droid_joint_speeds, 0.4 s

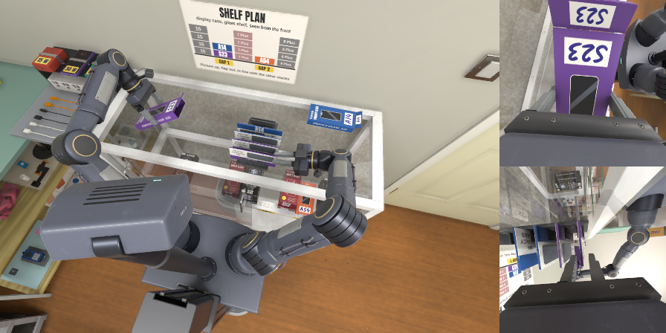R joints 29 14 8 103 45 88 56, 395 -184 1176, 0 95 -31, -100 1 0, 22. L joints 27 23 25 61 -3 105 -83, 463 303 1223, -12 -45 -88, -97 -11 19, 91. Torso joints 570. Base. Camera -34 -187 1949, 43 11 -90, 23 -97 -1

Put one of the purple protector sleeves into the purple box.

[-0.02, 0.00, 0.01, 0.03, 0.01, -0.04, -0.01, 0.80, 0.00, 0.00, 0.00, 0.00, 0.00, 0.00, 0.00, 0.24, 0.000, 0.000, 0.000, 0.000]
